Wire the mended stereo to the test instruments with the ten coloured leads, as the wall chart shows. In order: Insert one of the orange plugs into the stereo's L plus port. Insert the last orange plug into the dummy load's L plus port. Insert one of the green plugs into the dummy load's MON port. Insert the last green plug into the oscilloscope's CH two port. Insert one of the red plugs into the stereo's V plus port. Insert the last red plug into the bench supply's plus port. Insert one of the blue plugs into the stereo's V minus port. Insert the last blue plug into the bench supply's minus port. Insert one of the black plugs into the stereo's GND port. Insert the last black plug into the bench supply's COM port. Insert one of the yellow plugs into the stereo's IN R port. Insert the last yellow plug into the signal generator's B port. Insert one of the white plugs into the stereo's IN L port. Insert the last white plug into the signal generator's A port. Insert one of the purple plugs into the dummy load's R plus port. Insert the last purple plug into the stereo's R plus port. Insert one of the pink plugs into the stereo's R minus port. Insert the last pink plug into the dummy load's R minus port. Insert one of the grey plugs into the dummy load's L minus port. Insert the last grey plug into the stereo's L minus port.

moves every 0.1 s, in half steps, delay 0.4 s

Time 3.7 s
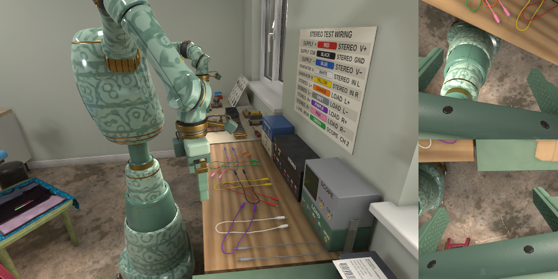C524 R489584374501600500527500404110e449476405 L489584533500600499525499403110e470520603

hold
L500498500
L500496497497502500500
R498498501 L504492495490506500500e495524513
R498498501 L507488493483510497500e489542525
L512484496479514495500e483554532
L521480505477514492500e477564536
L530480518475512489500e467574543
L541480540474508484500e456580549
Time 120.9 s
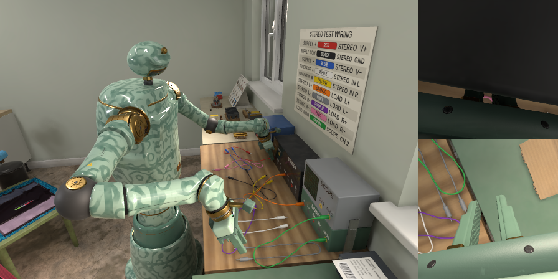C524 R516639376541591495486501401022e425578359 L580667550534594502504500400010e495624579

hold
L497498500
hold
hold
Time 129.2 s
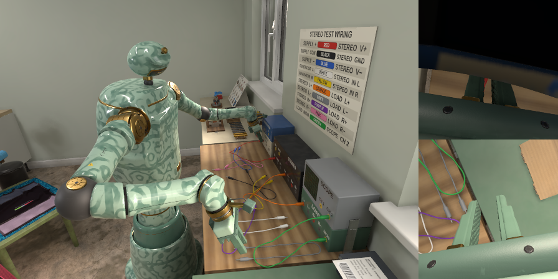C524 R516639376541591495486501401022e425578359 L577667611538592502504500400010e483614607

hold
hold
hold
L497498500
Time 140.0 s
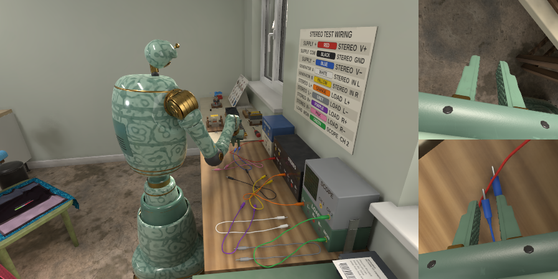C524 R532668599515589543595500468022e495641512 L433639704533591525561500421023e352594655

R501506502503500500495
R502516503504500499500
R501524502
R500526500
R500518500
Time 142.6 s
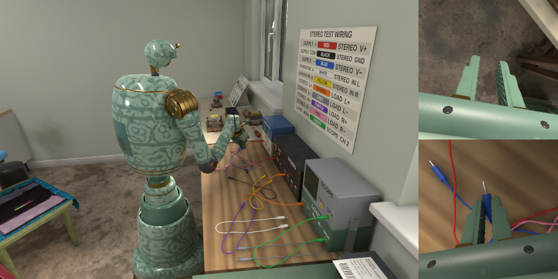C524 R543661575531589533573500431010e489644504 L433639704533591525561500421023e352594655

R552500404497536502500
R550502412497536502500
R547508422497536502500
R542516445498536501500
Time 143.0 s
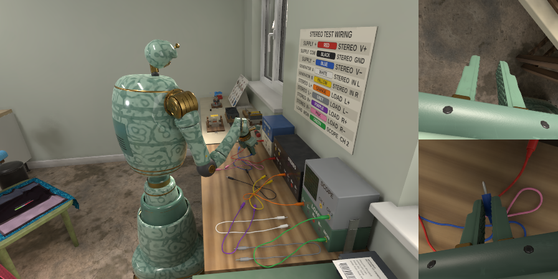C524 R554661555537590523551501414010e488645497 L433639704533591525561500421023e352594655

R537524466500534500500
R528522485500526500500
R517516496500516500500
R507508500500508500500
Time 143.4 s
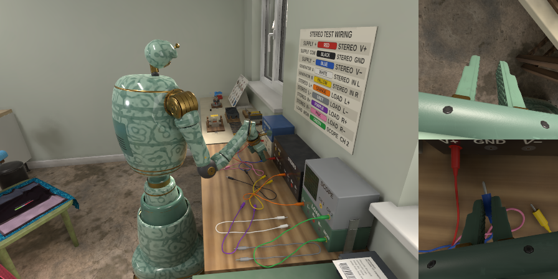C524 R565662535539591511526500404010e489644494 L433639704533591525561500421023e352594655

hold
hold
R503500490
R508500480
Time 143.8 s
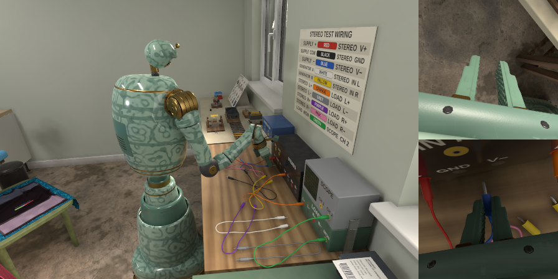C524 R571667531540592503506500400010e491644496 L433639704533591525561500421023e352594655

R509500474
R510500476
R514500485
R517500496
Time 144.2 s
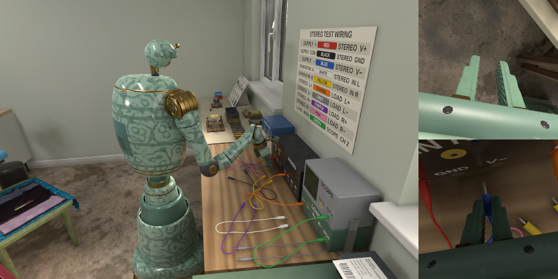C524 R572667530540592502506500400010e491644495 L433639704533591525561500421023e352594655

R522498499499500498500
R527498500
R532498499e528488497
R533498501e528488497
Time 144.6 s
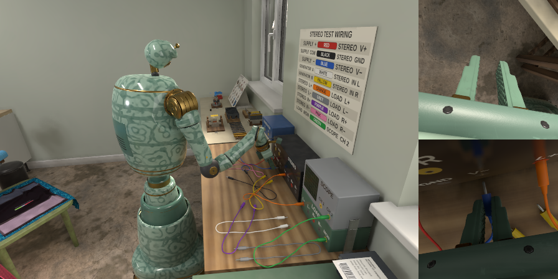C524 R574668526540592503506500400010e492643493 L433639704533591525561500421023e352594655

R524498500
hold
hold
hold
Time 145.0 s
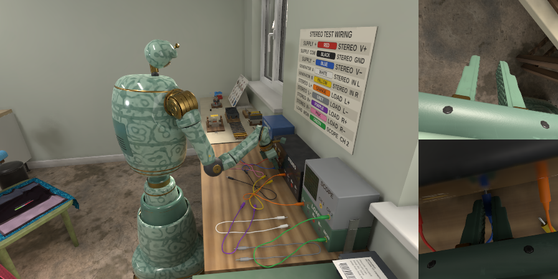C524 R580668526539592502506500400010e498641493 L433639704533591525561500421023e352594655

R506498498
R498498497
R496498498
R496498498
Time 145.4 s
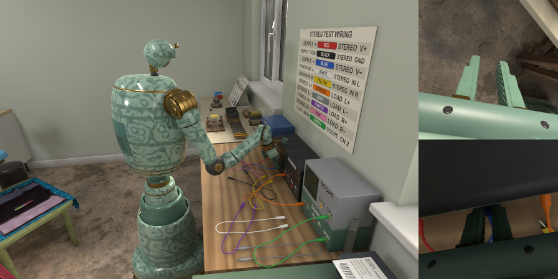C524 R580668526538593502506500400010e499641494 L432639704533591525561500421023e352594655

hold
hold
R499498498
hold
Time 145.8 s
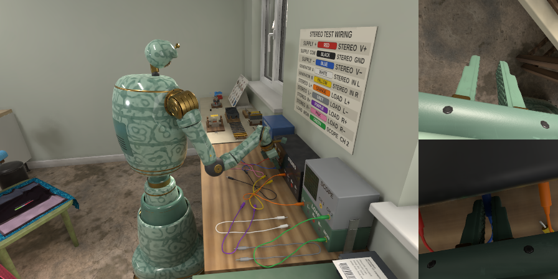C524 R580668526540591502506500400010e497641493 L433639704533591525561500421023e352594655

hold
hold
R499498498
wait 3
R499500498500500500513
hold
hold
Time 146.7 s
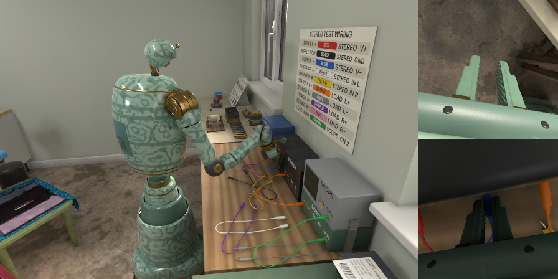C524 R580668526540591502506500400010e497641493 L433639704533591525561500421023e352594655

R500498500
R498496501500498500500
R491488501500492500500
R482480503500484500500
R474472511500474500500
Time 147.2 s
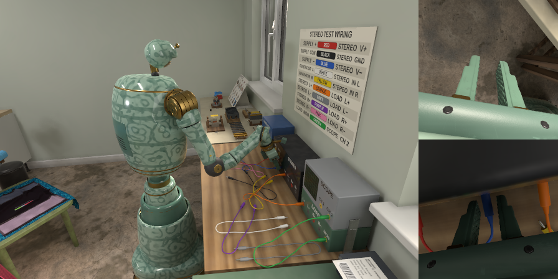C524 R580668526540592502506500400023e497641492 L433639704533591525561500421023e352594655

R467470529500466500500
R459478559500462500500
R455488584501462502500
R453492595501462502500
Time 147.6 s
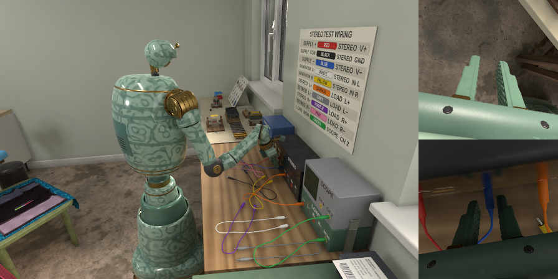C524 R577665527540591506514500401023e496641492 L433639704533591525561500421023e352594655

R452494598500462500500
R451496597500462500500
R449496598501460502500
R449494598501460502500
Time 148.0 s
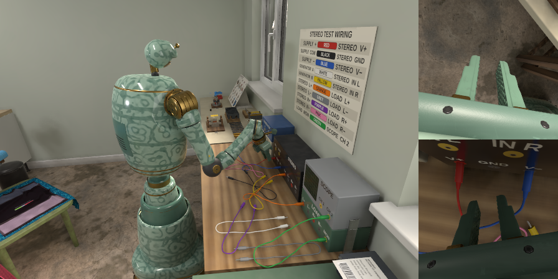C524 R567660543536591518544500410023e495642495 L433639704533591525561500421023e352594655

R451494597502462499500
R451494597502462499500
R449494598501462502500
R450494595501462502500
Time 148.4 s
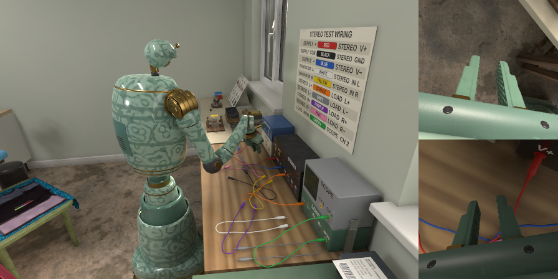C524 R557659565529592527569500427023e495642503 L433639704533591525561500421023e352594655

R450496592501462502500
R458500582500462500500
R465506567502462499500
R476518542503462500500
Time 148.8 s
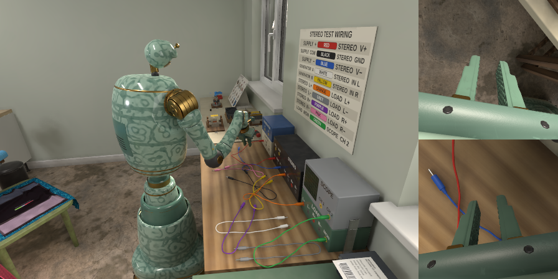C524 R547658583522592534584500446023e497641511 L433639704533591525561500421023e352594655

R486526518501466502500
R493522505501474502500
R497516500502482499500
hold
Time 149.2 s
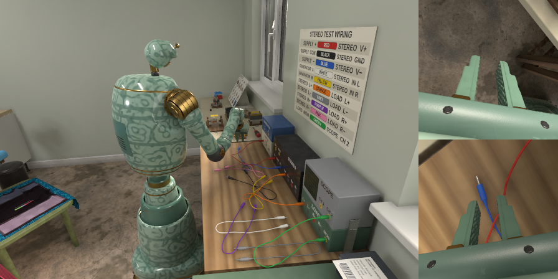C524 R539659600511591539596500473023e499637520 L433639704533591525561500421023e352594655

hold
R500502500
R502516506500506500500
R501528512500512500500
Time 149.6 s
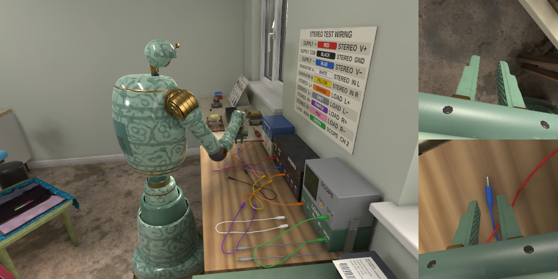C524 R537664601504591540600500490023e502637519 L433639704533591525561500421023e352594655

R501534512500514500500
R501534512500514500500
R500532507
R501530502
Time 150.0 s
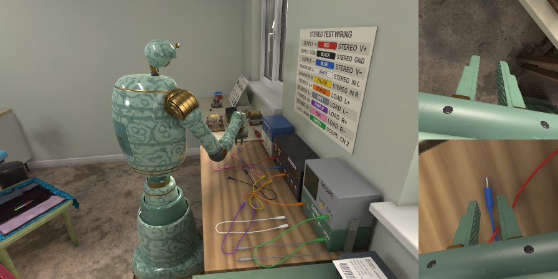C524 R538666602505591540599500487023e502637519 L433639704533591525561500421023e352594655

R500518497
hold
hold
R500500500500502500477
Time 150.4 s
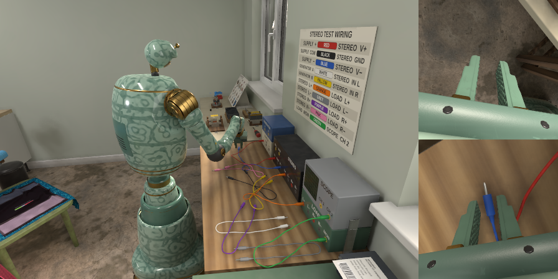C524 R538674605508591540598500480023e500637520 L433639704533591525561500421023e352594655

hold
hold
hold
hold
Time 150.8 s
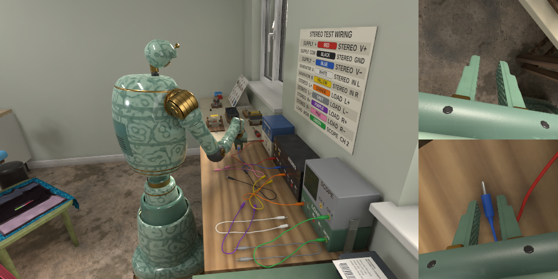C524 R538675604509591540598500479011e500638519 L433639704533591525561500421023e352594655

hold
R499482498500506500500
R499462496500514500500
R503444490500524500500
R508438487500530500500
R519454482500534500500
R528476477500536500500
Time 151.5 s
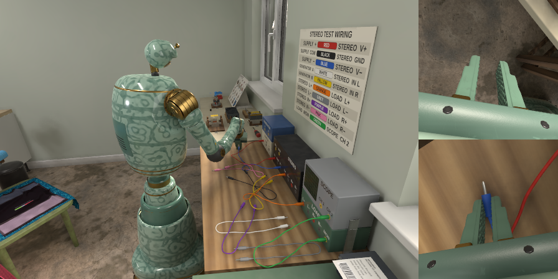C524 R538674604509591540597500477010e499638519 L433639704533591525561500421023e352594655

R533492474500536500500
R537498473500536500500
R537500473500536500500
R536500472499536498500
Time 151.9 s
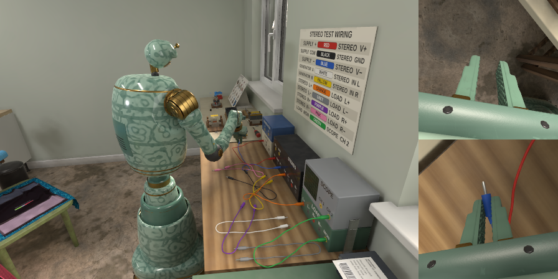C524 R540663601517591537590500457010e497638522 L433639704533591525561500421023e352594655

R533500471499536498500
R535500473500536500500
R536500472500536500500
R535498470499536498500
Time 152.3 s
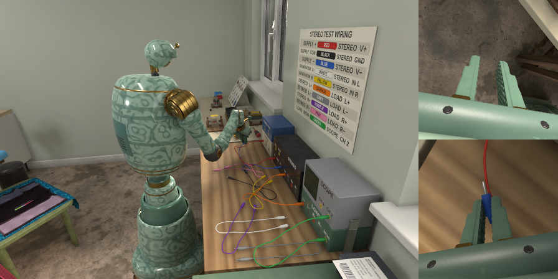C524 R548662595527591530573501432010e495638522 L433639704533591525561500421023e352594655

R535498470499536498500
R535500473500536500500
R534504476500536500500
R532512480500536500500
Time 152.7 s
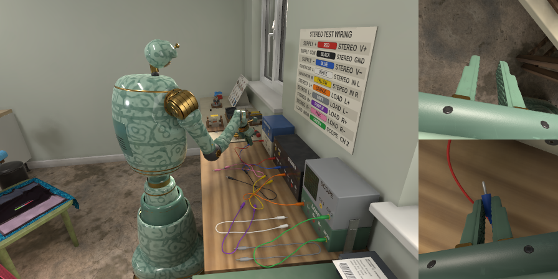C524 R555662590534591523555501417010e495638524 L433639704533591525561500421023e352594655

R530518486499534498500e513492508
R526522491499532498500e516490508
R521520495500526500500
R513514498500516500500
